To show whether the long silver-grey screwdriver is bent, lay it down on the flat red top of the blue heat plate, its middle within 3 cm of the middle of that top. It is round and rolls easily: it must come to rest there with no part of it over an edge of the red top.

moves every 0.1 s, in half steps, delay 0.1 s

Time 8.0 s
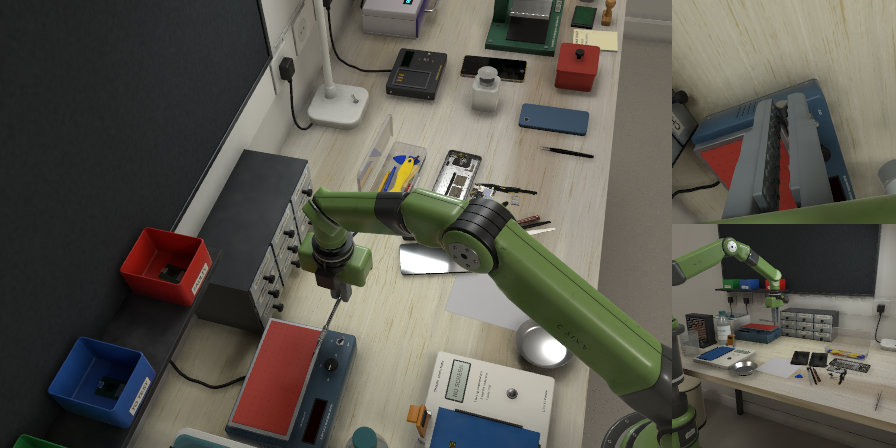C551 R475749402501600500593499463009

R413520446500484500500
R424528452500490500500
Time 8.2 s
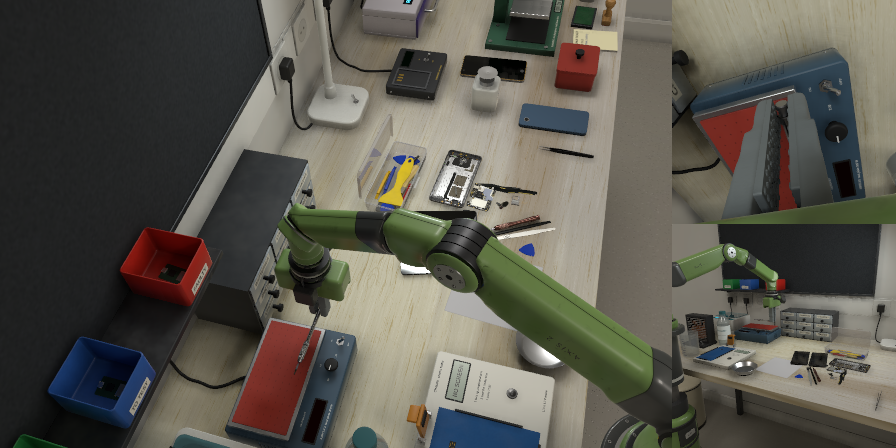C551 R466751396500600500595500469009

R438534460
R460534475
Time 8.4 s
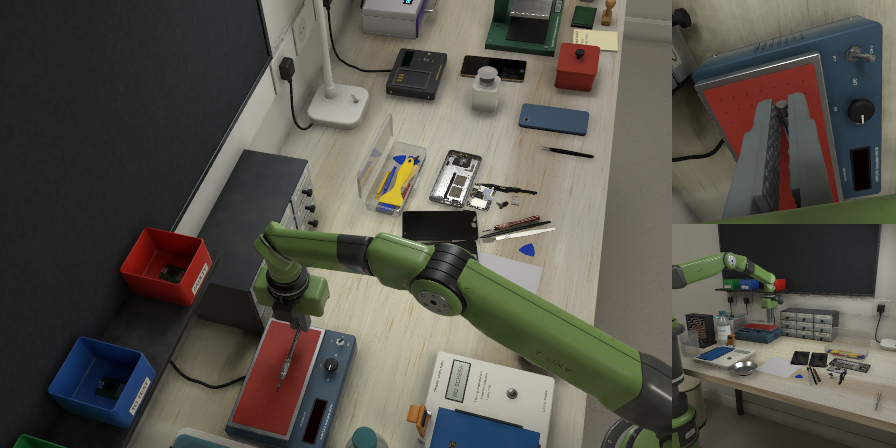C551 R458754391501600500596499472009

R480532489
R491518496
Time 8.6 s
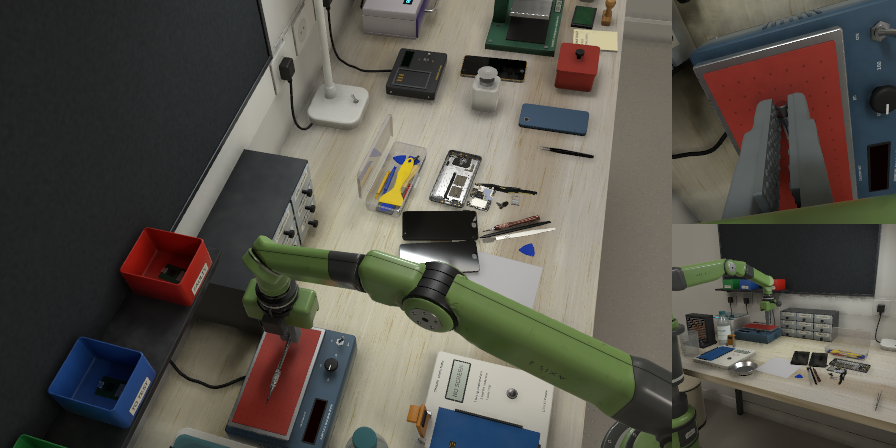C551 R455757389500600500596500472009

R497506499
R500500500
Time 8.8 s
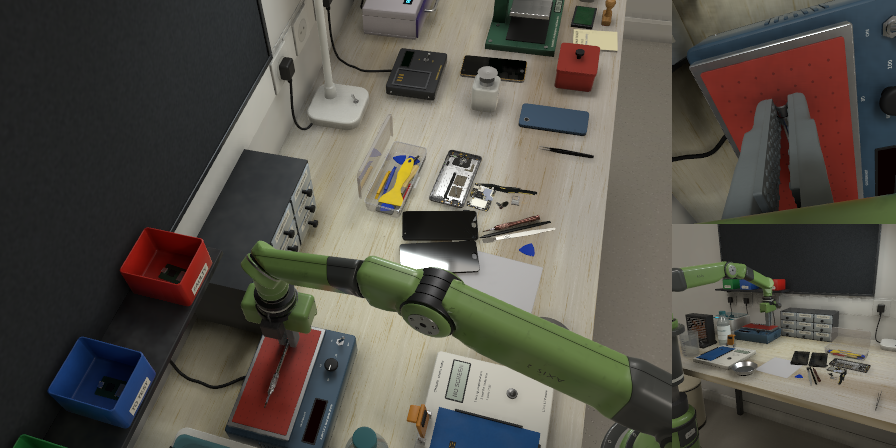C551 R454759388500600500596500472009

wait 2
R500504500
R500508500
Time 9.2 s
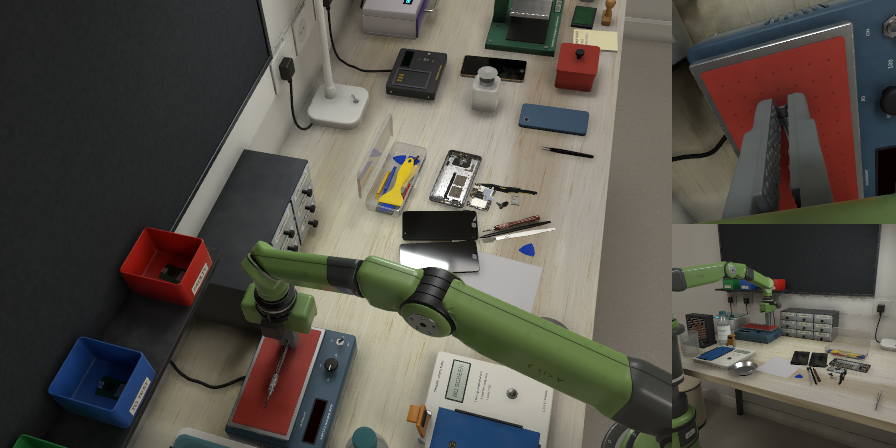C551 R454759388500600500596500472009

R500510500
R500510500
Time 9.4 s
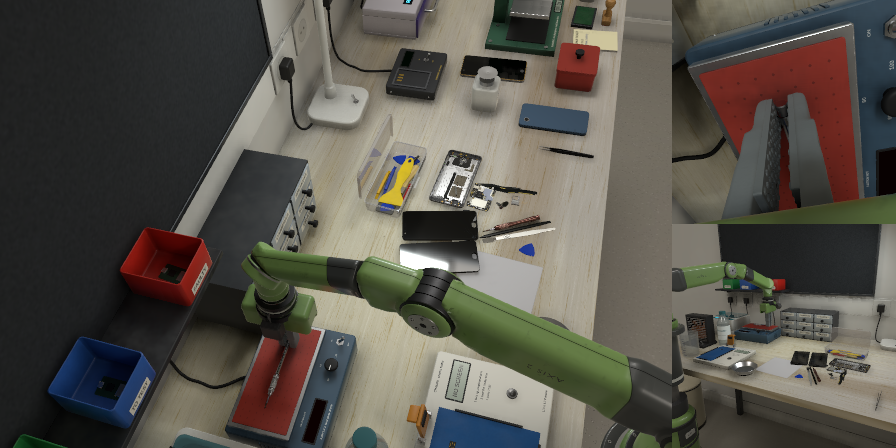C551 R454760388500600500596500472009

R500512500
R500500500
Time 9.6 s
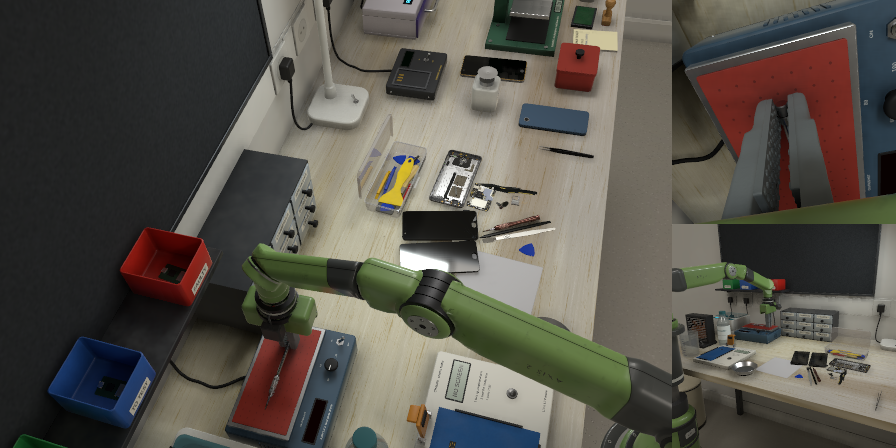C551 R454761388500600500596500472009

hold
hold
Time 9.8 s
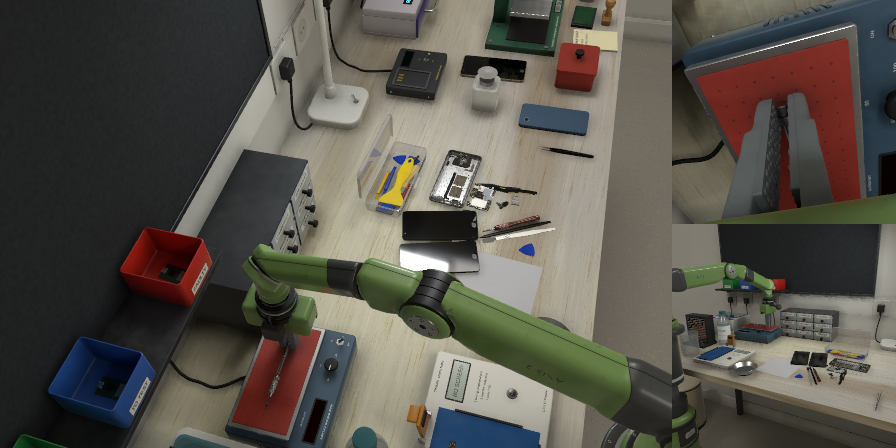C551 R454761388500600500596500472009

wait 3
R500500500500500500510
R500500500500500500508
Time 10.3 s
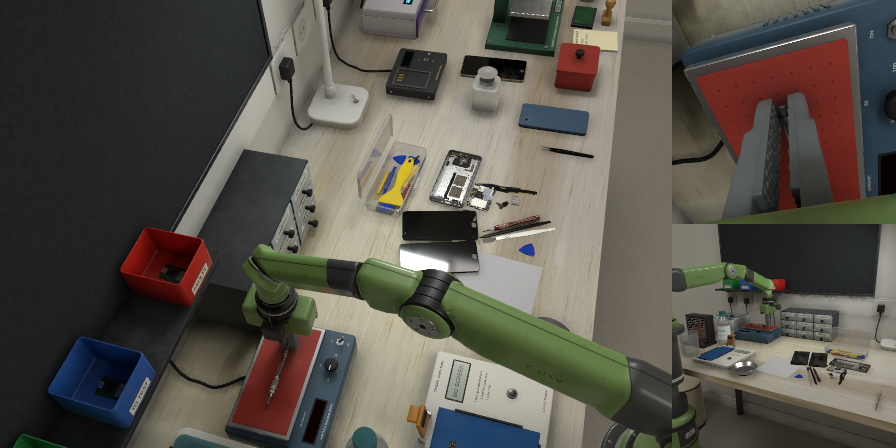C551 R454761388500600500596500472009

hold
hold
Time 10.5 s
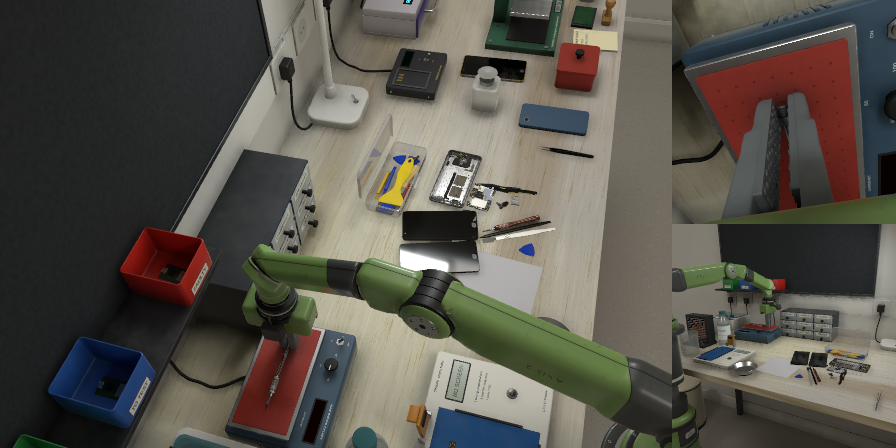C551 R454761388500600500596500472011

hold
R501492502
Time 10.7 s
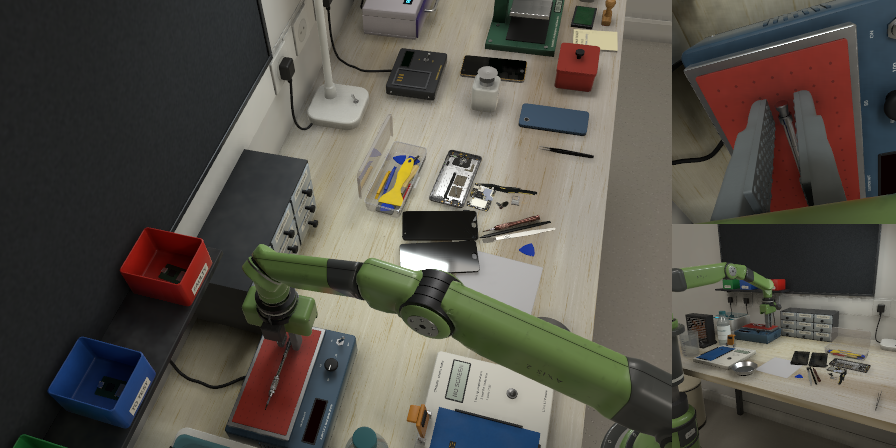C551 R454761388500600500596500472017

R501478502
R503448498
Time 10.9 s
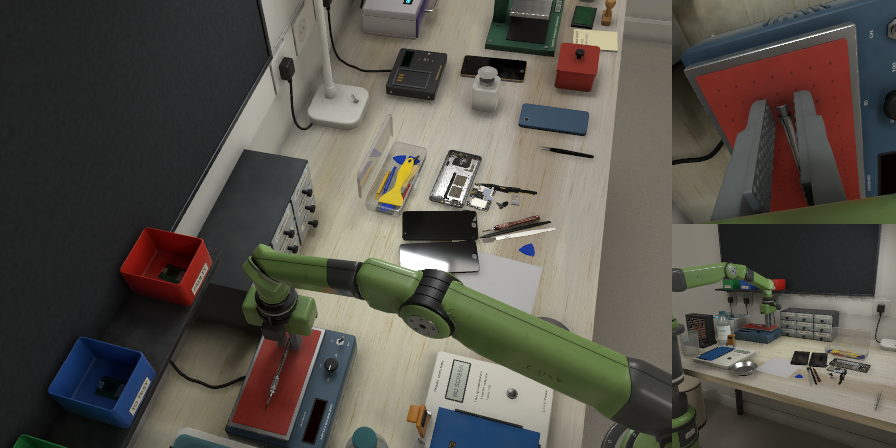C551 R454760388500600500596500472017

R507416496
R514406492
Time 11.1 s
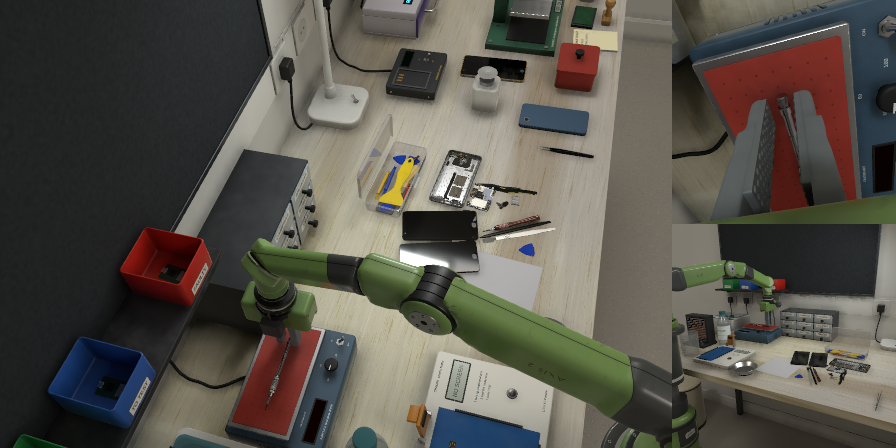C551 R454756388500600500596500472017

R524420486
R523448487
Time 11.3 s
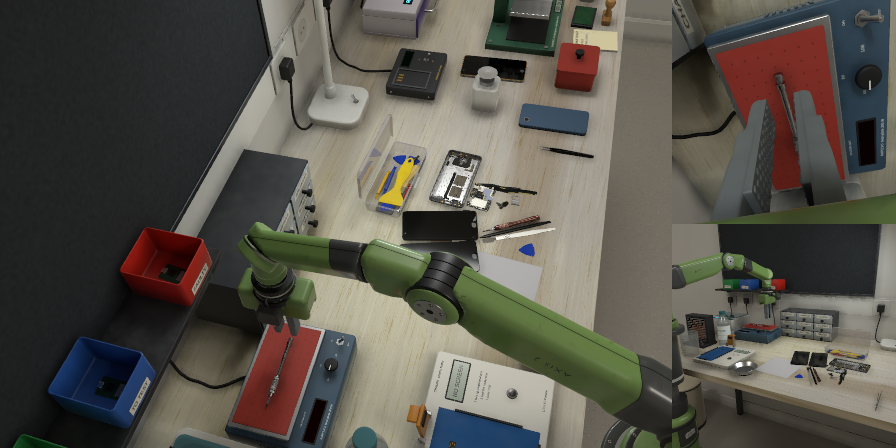C551 R455745388500600500596500472017

R510476494
hold
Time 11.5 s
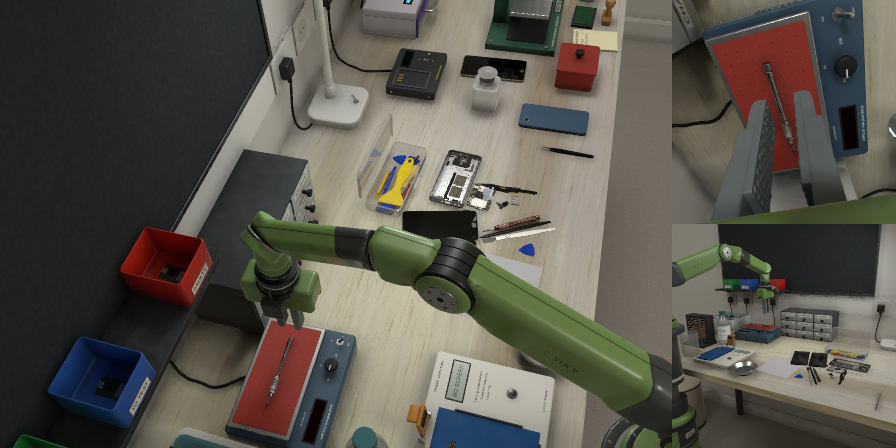C551 R458739386500600500596500472017

hold
hold
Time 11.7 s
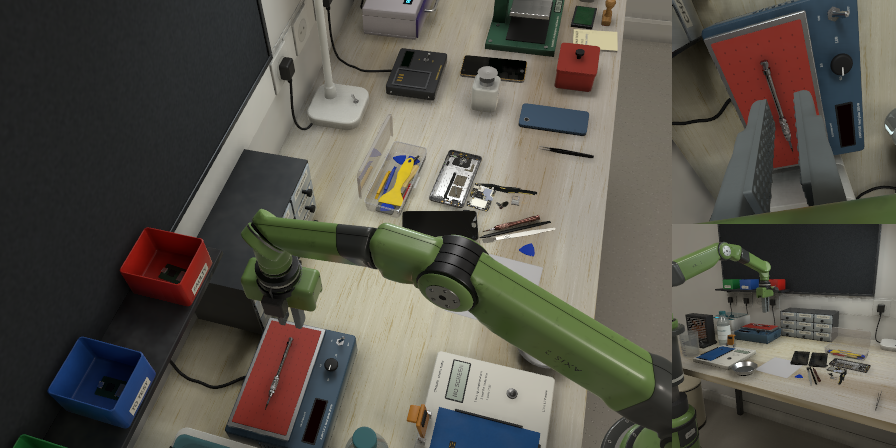C551 R458738386500600500596500472017

hold
hold
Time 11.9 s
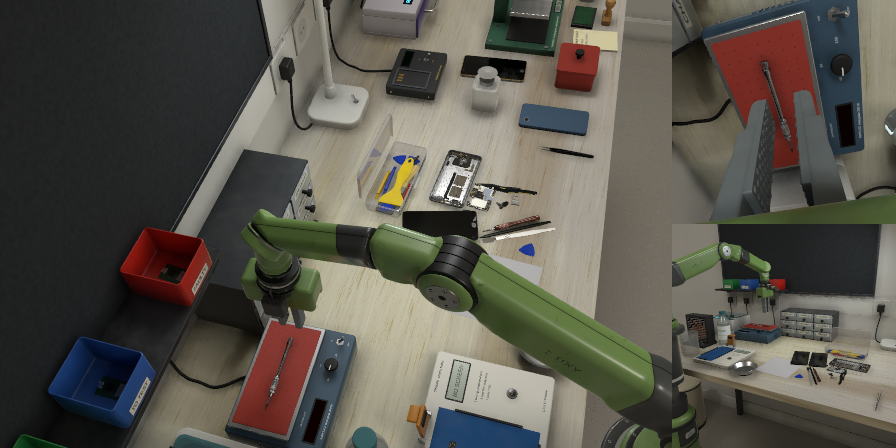C551 R458738386500600500596500472017

hold
hold
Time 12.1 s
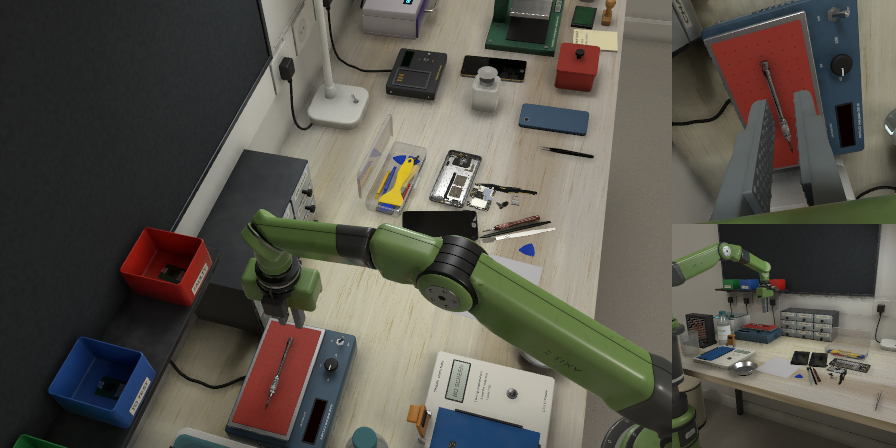C551 R458738386500600500596500472017

hold
hold
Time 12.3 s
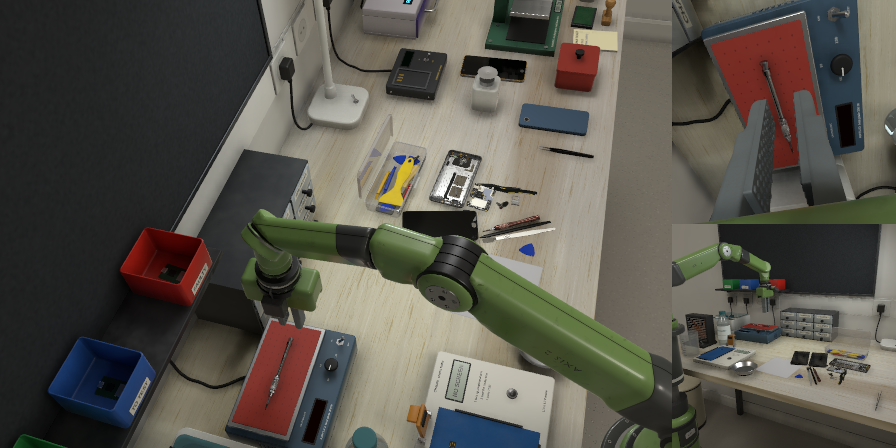C551 R458738386500600500596500472017

hold
hold
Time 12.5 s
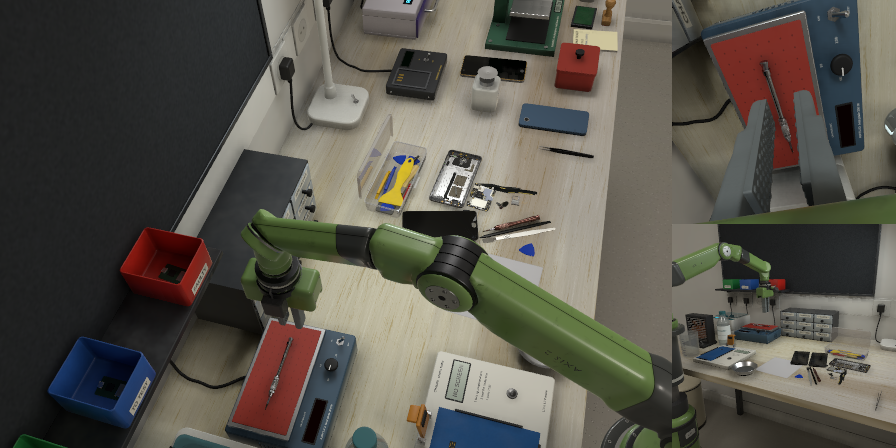C551 R458738386500600500596500472017

done
